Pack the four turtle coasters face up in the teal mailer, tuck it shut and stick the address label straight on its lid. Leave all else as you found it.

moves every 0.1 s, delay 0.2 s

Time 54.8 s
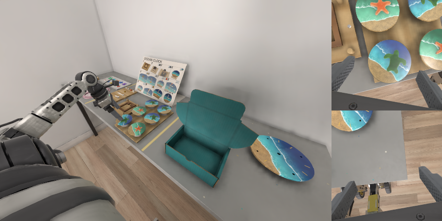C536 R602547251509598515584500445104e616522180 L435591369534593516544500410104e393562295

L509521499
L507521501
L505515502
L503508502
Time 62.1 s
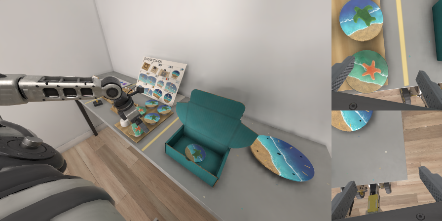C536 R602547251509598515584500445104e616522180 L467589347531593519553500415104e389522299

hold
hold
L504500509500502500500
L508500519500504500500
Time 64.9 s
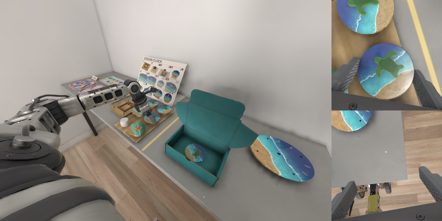C536 R602547251509598515584500445104e616522180 L478601373535593514536500407088e406551316

L500486498
L501474494500498500500
L507470482500494500500
L515474468500489500500
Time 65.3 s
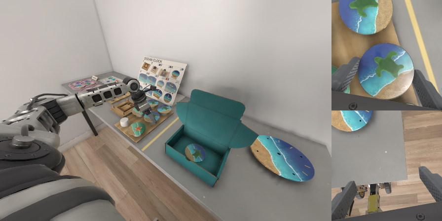C536 R602547251509598515584500445104e616522180 L478595371534593514538501407088e405549316

L522484460500486500500
L528494457500486499500
L533499459499489499500
L537500462499491500500
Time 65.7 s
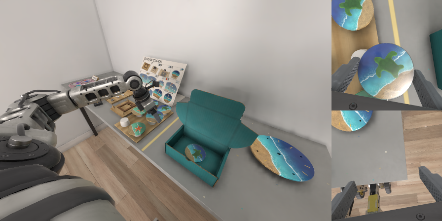C536 R602547251509598515584500445104e616522180 L487588356531593521554501416088e404547316

L541500466499493500500
L544501469500495500500
L544501469500496500500
L544501469500497500500
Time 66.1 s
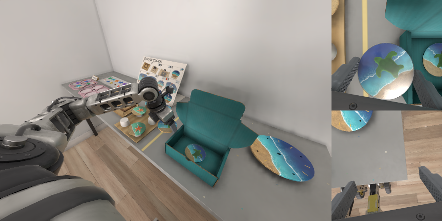C536 R602547251509598515584500445104e616522180 L505588340529593524563501422088e420558323

L544501470500497499500
L543501471500497499500e553510506
L535501476500497500500
L525501483500498500500
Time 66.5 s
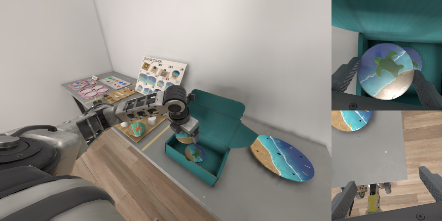C536 R602547251509598515584500445104e616522180 L524588327528593526567500426088e443565327

L513500491
hold
hold
hold
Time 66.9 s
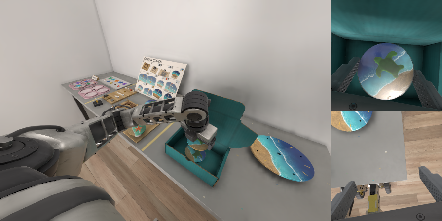C536 R602547251509598515584500445104e616522180 L531588322527592526568501427088e452566327

L500510500
L500521500499500500500
L500529500
L500531500
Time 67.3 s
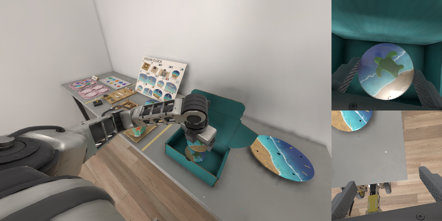C536 R602547251509598515584500445104e616522180 L531593322527593526568500427088e451568326

L499527500500499500500
L499521500
L500516500
L500512500
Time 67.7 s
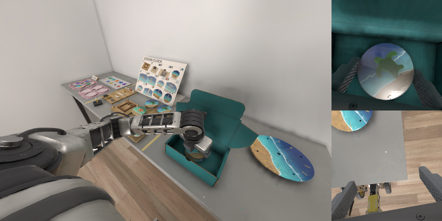C536 R602547251509598515584500445104e616522180 L531605322527593526569500428088e448573323

L500506500
L500503499
hold
hold
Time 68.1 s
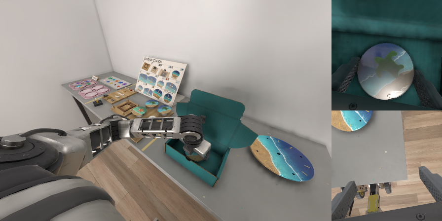C536 R602547251509598515584500445104e616522180 L531607323527593527569501428088e447574323

L500500500500500500500
hold
hold
hold
L500500500500500500516
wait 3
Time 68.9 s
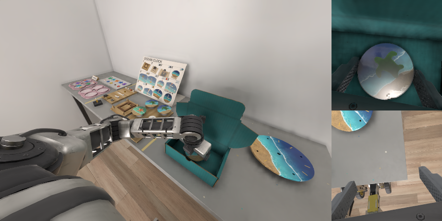C536 R602547251509598515584500445104e616522180 L531607322527593527569501428104e448574323

hold
L500491499498501500500
L499479499
L497465501
L493457504499501500500
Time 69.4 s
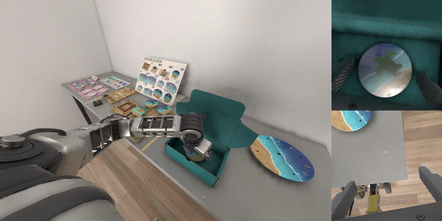C536 R602547251509598515584500445104e616522180 L530601322527593525568500427104e448572324

L483464514499502500500
L471479526500503500500
L465492534500503500500
L463499536500503500500
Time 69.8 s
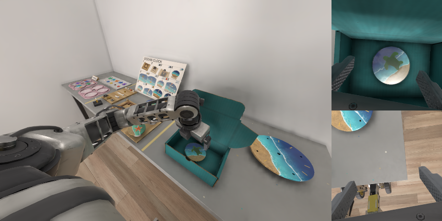C536 R602547251509598515584500445104e616522180 L523588328528593524566499425104e442565327

L464501537500503500500
L465501537500504500500
L467502539500505500500
L470502541500505500500
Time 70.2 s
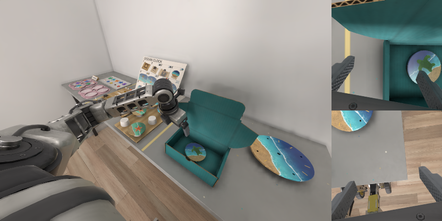C536 R602547251509598515584500445104e616522180 L507588344529593522562499422104e423559324

L475502544500506500500
L479502546501507500500
L485503548501509500500
L489503550501510500500
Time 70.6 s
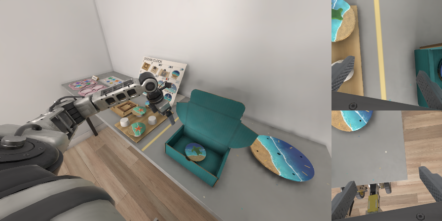C536 R602547251509598515584500445104e616522180 L495589366532593519553499415104e416555322

L494503550500510500500
L497503549500509500500
L499502541501508500500
L499502530501507500500
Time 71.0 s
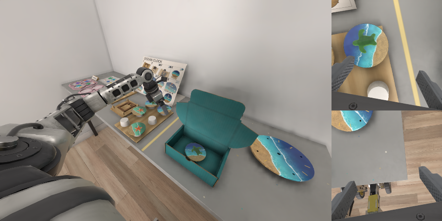C536 R602547251509598515584500445104e616522180 L492590385535593514542498409104e425555326

L500501517
hold
L501500501
hold
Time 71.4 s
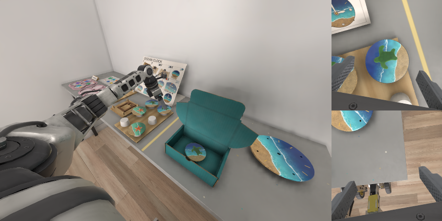C536 R602547251509598515584500445104e616522180 L492591394535593512536498407104e432554329

L500501500
L503507499501500500500
L505516499502500501500
L507521500
L507520502
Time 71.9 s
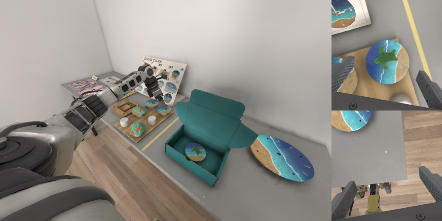C536 R602547251509598515584500445104e616522180 L493593394535593513536500407104e432556329

L506515501
L503509501
hold
L500501500
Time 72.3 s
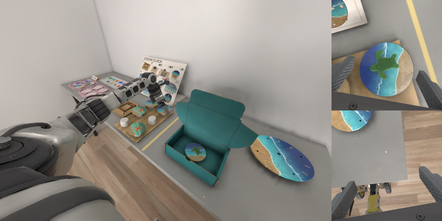C536 R602547251509598515584500445104e616522180 L495601394535593514536500407104e434558328

L500500500500500500466
hold
hold
hold
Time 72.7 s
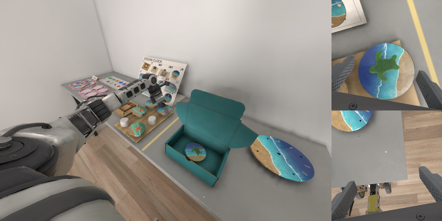C536 R602547251509598515584500445104e616522180 L495601394534593514536500407088e435558328

L501499500
L499489498e495493501
L497478496
L493472485500497500500
L490473471500494500500
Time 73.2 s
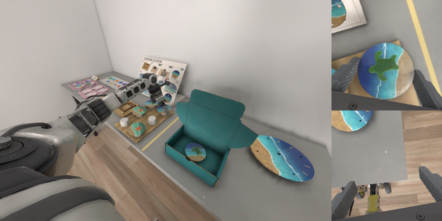C536 R602547251509598515584500445104e616522180 L495598394534593514536501407088e433556329

L487481460500492500500
L487492454499491500500
L490498451499491499500
L493499449499491499500
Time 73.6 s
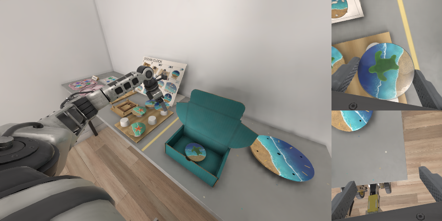C536 R602547251509598515584500445104e616522180 L490588378532593518547501412088e418553323

L501499449499491500500
L510500451499492500500
L521501455499493500500
L530501460499495500500
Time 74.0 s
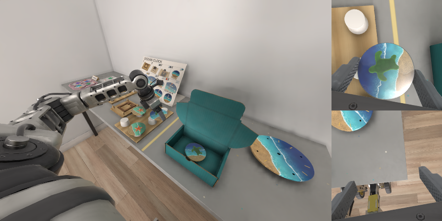C536 R602547251509598515584500445104e616522180 L490588359531593522557501418088e408551318

L537501465500496500500
L540501468500496500500
L541501469500497500500e546517515
L542500471500497500500
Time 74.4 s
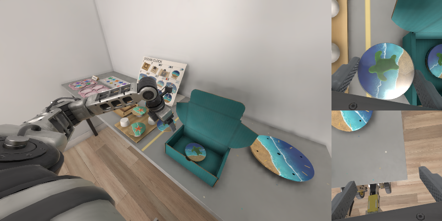C536 R602547251509598515584500445104e616522180 L503588342529593524563501422088e421559323

L542500472500497500500
L540501472500497500500
L534501476500498499500
L525500482500499499500e530501501
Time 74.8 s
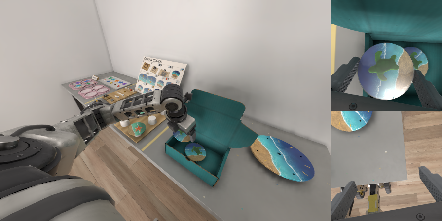C536 R602547251509598515584500445104e616522180 L522588329527593525567501426088e443565327

L514500490e516497502
L505500496e506498501
Le501500500
hold
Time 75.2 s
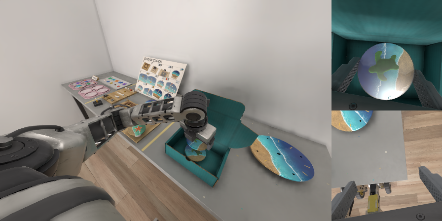C536 R602547251509598515584500445104e616522180 L531589322527593526568501427088e452565328

L500501500
L500511501500499500500
L500523501
L500530500
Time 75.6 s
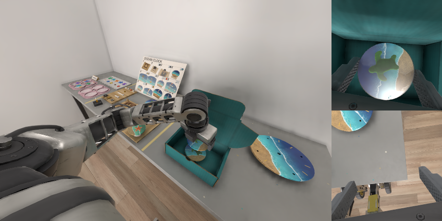C536 R602547251509598515584500445104e616522180 L531591322527593526568500427088e452566327

L500531500499500500500
L499525500
L499518500
L500510500
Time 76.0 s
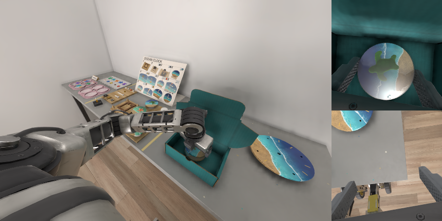C536 R602547251509598515584500445104e616522180 L531603323527593525569500427088e448571324

hold
hold
hold
L500500500500500500500
